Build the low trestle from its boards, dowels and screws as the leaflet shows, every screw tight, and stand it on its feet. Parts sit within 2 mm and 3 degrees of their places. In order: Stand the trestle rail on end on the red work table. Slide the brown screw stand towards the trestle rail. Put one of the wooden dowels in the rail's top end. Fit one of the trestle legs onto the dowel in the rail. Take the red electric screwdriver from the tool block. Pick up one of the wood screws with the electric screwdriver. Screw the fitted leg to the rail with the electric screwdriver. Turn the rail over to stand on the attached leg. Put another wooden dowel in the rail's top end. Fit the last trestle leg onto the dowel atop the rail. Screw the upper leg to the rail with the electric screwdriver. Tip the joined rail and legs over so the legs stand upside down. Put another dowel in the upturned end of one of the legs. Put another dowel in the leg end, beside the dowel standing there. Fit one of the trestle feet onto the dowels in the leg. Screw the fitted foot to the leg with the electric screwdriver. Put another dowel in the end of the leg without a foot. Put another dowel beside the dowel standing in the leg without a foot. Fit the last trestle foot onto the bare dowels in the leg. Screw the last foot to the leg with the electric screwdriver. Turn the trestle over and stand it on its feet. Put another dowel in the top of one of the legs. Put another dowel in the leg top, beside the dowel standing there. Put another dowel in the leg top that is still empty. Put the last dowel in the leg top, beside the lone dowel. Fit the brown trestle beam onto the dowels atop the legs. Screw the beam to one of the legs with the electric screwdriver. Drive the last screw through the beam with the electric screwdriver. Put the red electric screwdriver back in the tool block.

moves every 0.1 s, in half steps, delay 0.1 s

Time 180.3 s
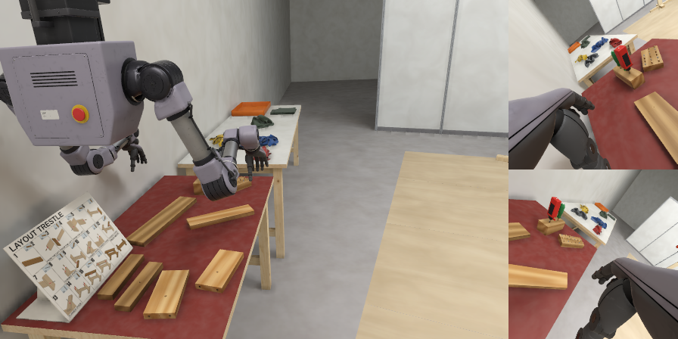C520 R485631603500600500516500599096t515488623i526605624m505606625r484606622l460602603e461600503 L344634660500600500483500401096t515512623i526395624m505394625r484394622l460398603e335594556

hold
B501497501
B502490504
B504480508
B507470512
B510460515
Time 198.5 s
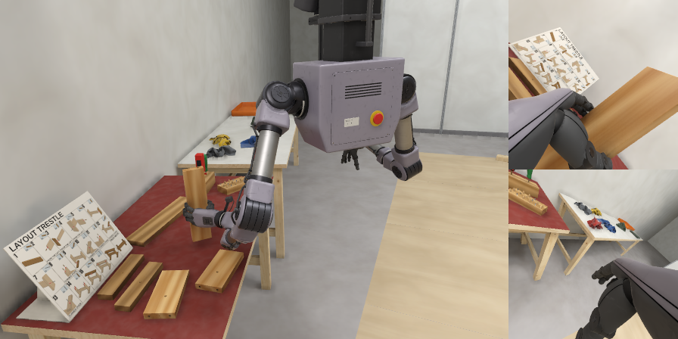C520 R608653677500600500466500594096t515488623i526605624m505606625r484606622l460602603e637622578 L429650571465500594594499535073t515497625i525409625m505408625r485408621l464413609e487612472

L500500500i498529498l497501500
Li498529497l496500500
Li498529497l496500500
Li498529498l496501500
Li498529498l497502500
Li498529498l496501500
Li498529497l496500500
L499504498498500501500i498529497l496499500
L499508498i498529498l496501500
L499514498496500501500t504449489i498528498m500515498l500504501
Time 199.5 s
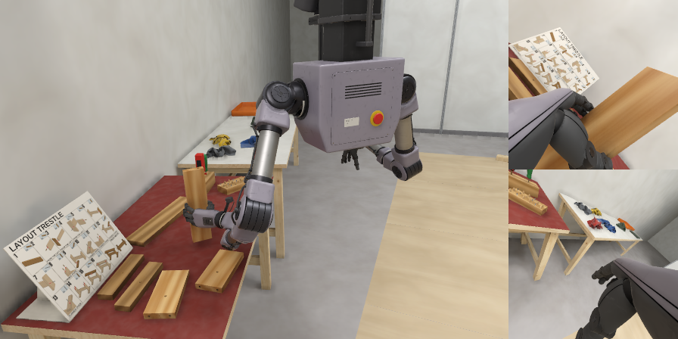C520 R609653677500600500466500594096t515488623i526605624m505606625r484606622l460602603e637623578 L429650571465501594594500535073t516497625i525409625m505408625r485408621l463412609e487612471

L497518499
L499520498498502501500i498528498l500502501
L499520498498502501500
L500516500
L498512501i498529498l499500500
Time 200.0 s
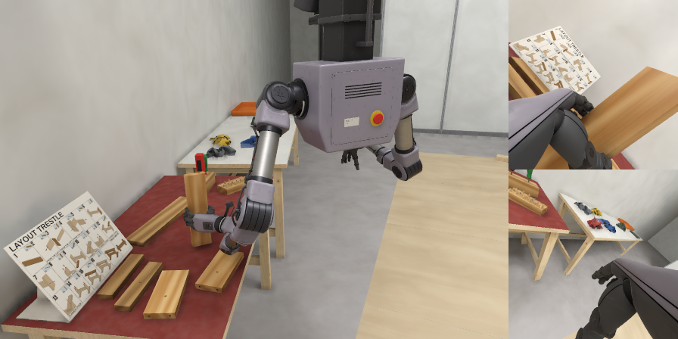C520 R609653677500600500466500594096t515488623i526605624m505606625r484606622l460602603e637623578 L429655571466502594594501534073t515497625i525409626m505408625r485408621l464415610e488613473

L498506501i498529498l499500500
L500504500i498529498l499499500
Li498529498l499500500
L500500500i498529498l498500500
Li498529498l498499500
Li498529498l498500500
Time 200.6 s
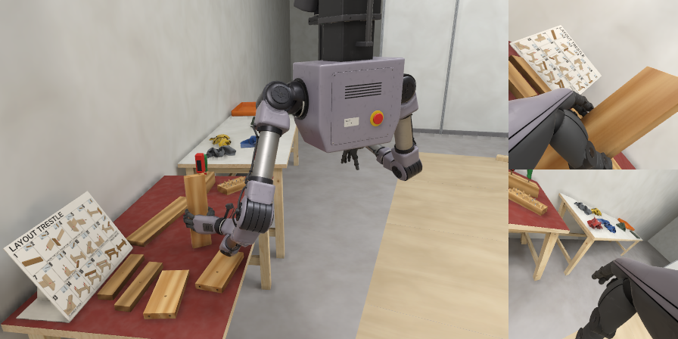C520 R608653677500600500466500594096t515488623i526605624m505606625r484606622l460602603e637622578 L429657571466502594594501534073t515497625i525408626m505408625r485408621l464414610e488614474

Lt503461494i499522499m500512499r500507501l499500500
Lt501486500i500507500m500504500r500502500
Lt500501500i500499500m500499500r500499500
hold
L500502500i500499500m500499500r500499500l500499500
Lt500499500m500499500r500499500l500498499
